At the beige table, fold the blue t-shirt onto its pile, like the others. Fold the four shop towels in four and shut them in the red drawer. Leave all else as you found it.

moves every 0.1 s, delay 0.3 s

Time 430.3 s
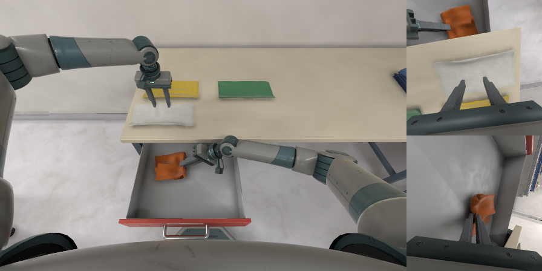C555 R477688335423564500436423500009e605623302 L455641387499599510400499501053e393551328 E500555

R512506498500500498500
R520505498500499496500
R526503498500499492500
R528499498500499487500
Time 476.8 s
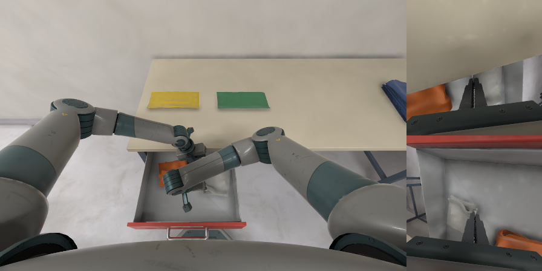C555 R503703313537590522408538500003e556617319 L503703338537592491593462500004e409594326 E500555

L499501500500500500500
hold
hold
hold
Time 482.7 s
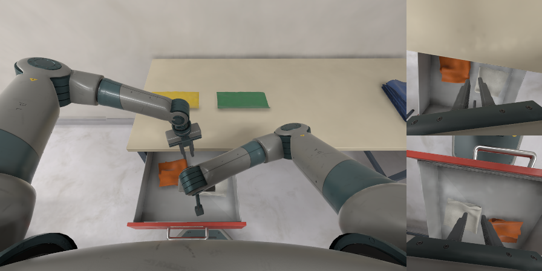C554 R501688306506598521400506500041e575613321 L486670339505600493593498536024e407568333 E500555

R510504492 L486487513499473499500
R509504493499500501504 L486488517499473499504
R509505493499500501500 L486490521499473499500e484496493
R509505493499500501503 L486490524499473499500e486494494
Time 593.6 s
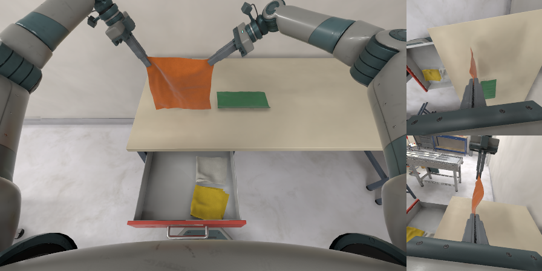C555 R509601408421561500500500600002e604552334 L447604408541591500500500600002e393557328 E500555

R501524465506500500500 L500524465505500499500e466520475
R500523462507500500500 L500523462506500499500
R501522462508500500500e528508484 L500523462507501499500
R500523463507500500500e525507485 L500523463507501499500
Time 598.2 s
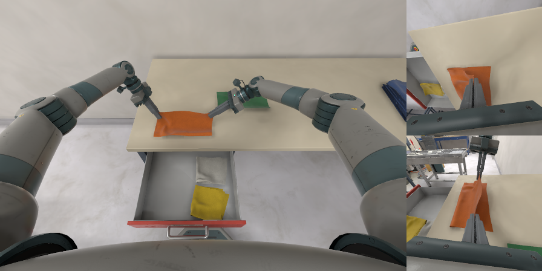C555 R511665393421560489500518598002e597589328 L447669393541590483500518598002e397589322 E500555

hold
hold
hold
L500499498499500500500
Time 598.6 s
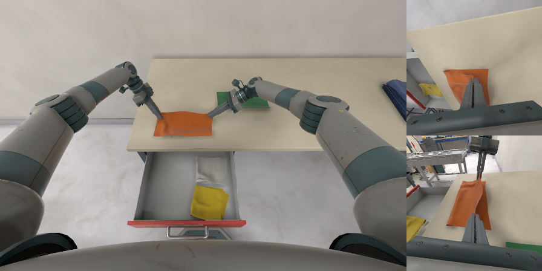C555 R511668395421560487500520598002e590593329 L447671395540590482500520598002e404589325 E500555

hold
hold
hold
hold
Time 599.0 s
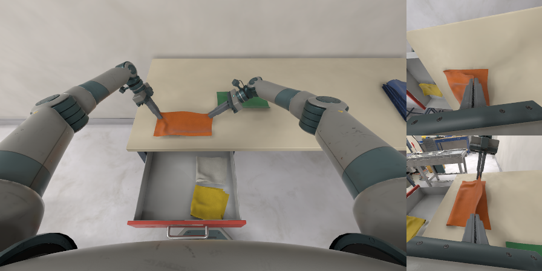C555 R511668395421560487500520598002e590593329 L447671395540590481500520598002e404589326 E500555

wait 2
R501499499 L499499500
R501500501 L497500501500499499500
R501500502499500499500 L496500502
R501501502499500499522 L495500502500499499522
R500500501 L496500501
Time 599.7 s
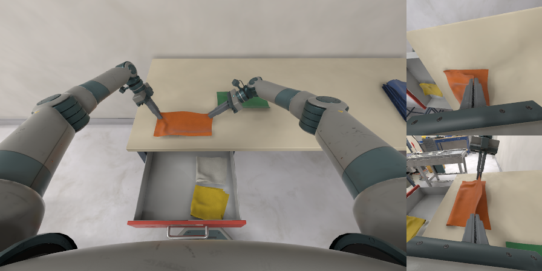C555 R511668395421560487500520598002e590593329 L447671395540590481500521598002e405589326 E500555

hold
hold
R501498499501500500500 L500498499
R503497500502500500500 L499496501502501500500
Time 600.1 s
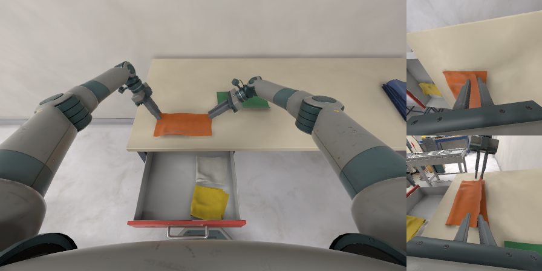C555 R511668396421560487500521598024e587593330 L445672396541589481499521598024e407589326 E500555

R506494503504500500500 L496494503504500500500
R512490506507500500503 L492490506507500500503
R517485508509500500505 L488486508509500500505
R523479509512500500500 L484479508512500500500
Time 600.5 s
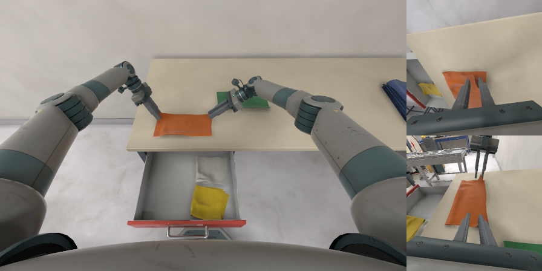C555 R511668397422561487500521598024e587593330 L445672397541589481499521598024e407589327 E500555

R527473508513500500500 L481473508514500500500e462489485
R527469506513500500500 L479469506513500500500
R524468503511499500505 L478468504510500500500
R520469500508497499500 L479469500506499499500
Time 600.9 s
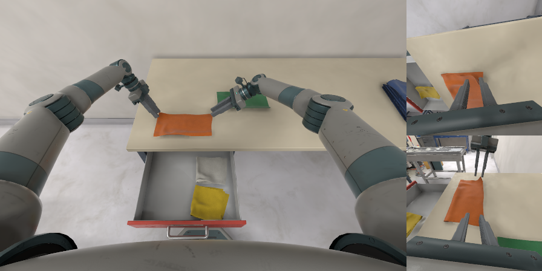C555 R515665399422562492500513599029e593591329 L442669399541590489500513599029e400588324 E500555

R516471498505495497504 L479472498503499498503
R513473495504492494500 L480474495501498498500
R511474492503489491503 L480475492500497497503
R509475489503486488500 L480475489500496497500
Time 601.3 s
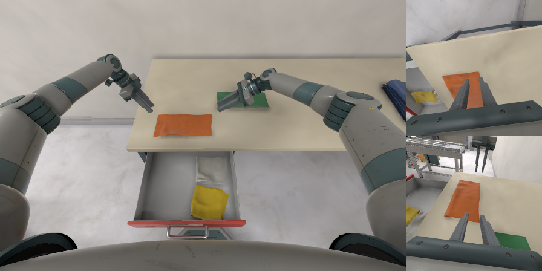C555 R523656401422562499499500600034e605586327 L435660401541591500499501600029e388584319 E500555

R507475486502483485500e486465516 L481476486500496496500
R506478485501482484500e481466516 L483479484500496496500
R504481485501483485503e478468518 L486483484500496496500
R503486487500486487500e480477512 L489487486
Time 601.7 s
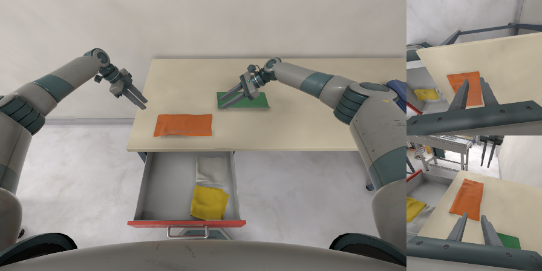C555 R526649400427568494489497599041e608579327 L429652400543590502497500600033e381581315 E500555

R503490489500489490500e482483511 L492490489500497498500
R502494492500493493500e486491507
hold
hold
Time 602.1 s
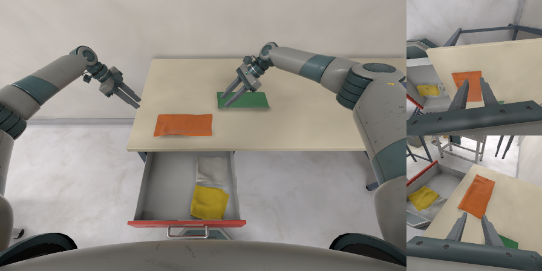C555 R528643396441579484471498596044e604568332 L424647395546589504492500600033e374580309 E500555

hold
hold
R498499498501498499500
R494500497501496497500
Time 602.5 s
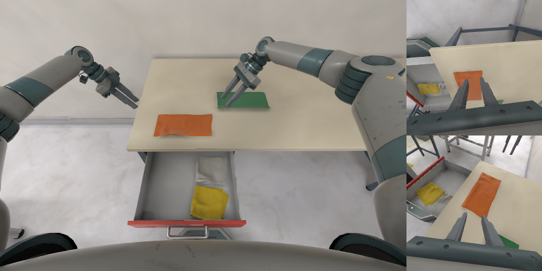C555 R528642394447582480466500594044e602566333 L423646394547588505491500600033e372580307 E500555

R489501496503493495500
R484502495504490492504
R479503494506487489500
R476504493507484487500
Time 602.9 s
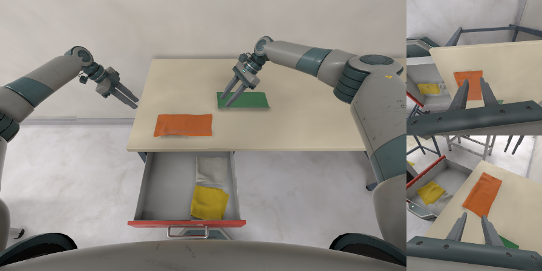C555 R527642394448583479463500593044e601566333 L423646394547588505491500600033e372580307 E500555

R474506492508483486500
R473506492508482486503
R473506492509482486500
R472507491510482487500e458487509
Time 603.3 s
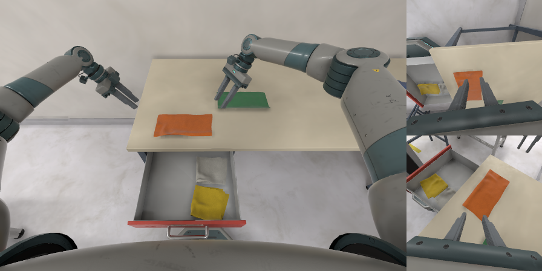C555 R521643392461589478451500587048e594563336 L423646394547588504491500600033e372580307 E500555

R473507491511483488500
R473507491511483489500
R474508490512483490500
R473507490513482490503
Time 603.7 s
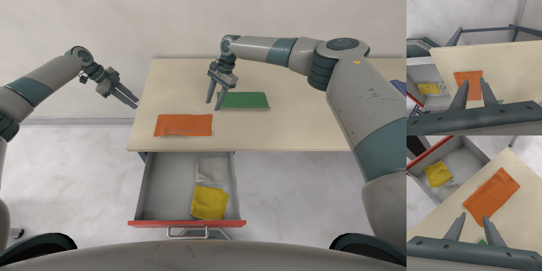C555 R512646390478596481435500576051e582559339 L423646394547588504491500600033e372580307 E500555

R473508490513482490500
R474508490514482490500
R474509490514482491500
R474509489515482491500
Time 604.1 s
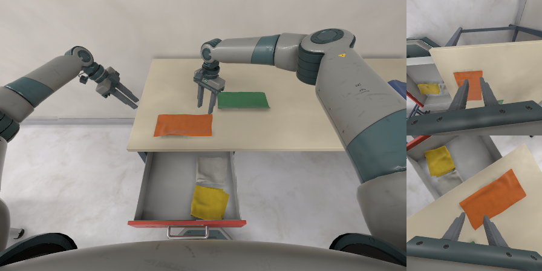C555 R504648388492599491422499563054e573555341 L423646394547588504491500600033e372580307 E500555

R474511489515482492500e468493500
R474511489515481493500
R474513489514481494500
R475515489514480495500
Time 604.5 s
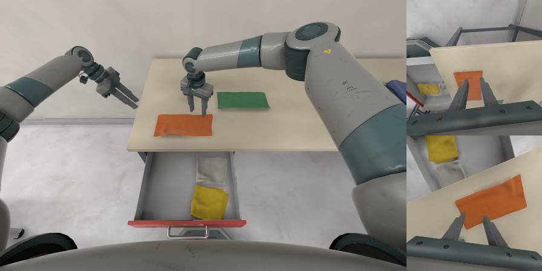C555 R496652385502600505412499547054e565553341 L423646394547588504491500600033e372580307 E500555

R475519490513480496500
R475522490513478497500
R475529491513478498500e477516497
R476535490512478499500e478522497
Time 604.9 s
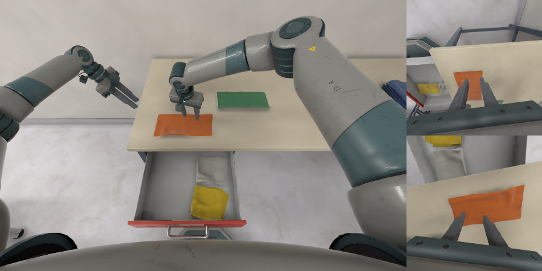C555 R488655382506598521404500528054e556550341 L423645394547588504491500600033e372579308 E500555

R482537493508484500500e486531497 Le503498503
R489535496505490500500e495537496
R496529499e500536496
R499523500e500528496
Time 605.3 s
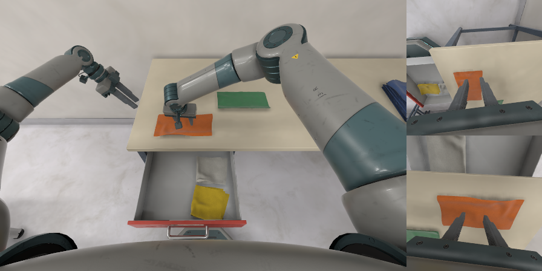C555 R480664380502594535400500506054e549553340 L423645394547588505491500600033e372579308 E500555

R501514500
hold
hold
hold
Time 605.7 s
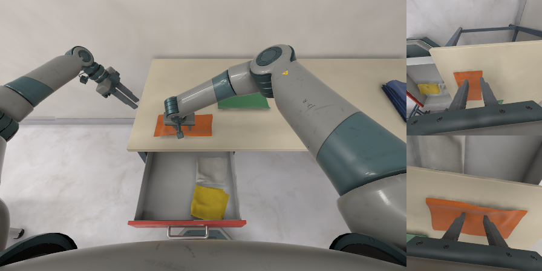C555 R478674379500593537400500500054e548564339 L423646394547588504491500600033e372579308 E500555

R501499499
hold
hold
hold
hold
R501499500
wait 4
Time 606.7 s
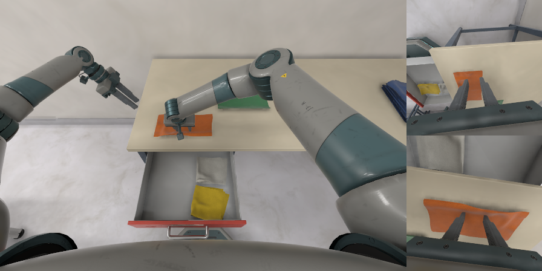C555 R478676379500593537400500500054e548566339 L423646394547588504491500600033e372579308 E500555

R501500499
R501501500
R501502501
R501503501500499500496
R501504501
R501504500
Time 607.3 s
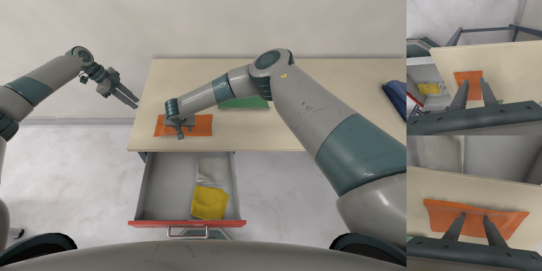C555 R478676380500593537400500500054e548566339 L423646394547588504491500600033e372579308 E500555

R502504500500500500500
hold
L501499499
hold
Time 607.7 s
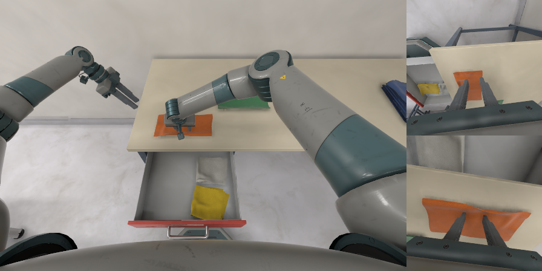C555 R478677381500593537400500499050e548567339 L423646394547588505491500600033e372579308 E500555

R502503500
hold
hold
hold
hold
R502503499
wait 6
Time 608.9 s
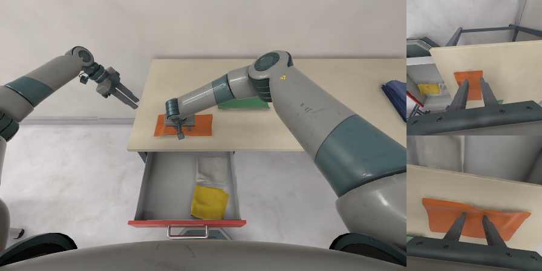C554 R478677381500593537400500499050e548567339 L423646394547588505491500600033e372579308 E500555

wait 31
R501504500500500500490
R501503499500500500490
hold
R502504499500500500503
R502504499500500500496
R502503498
hold
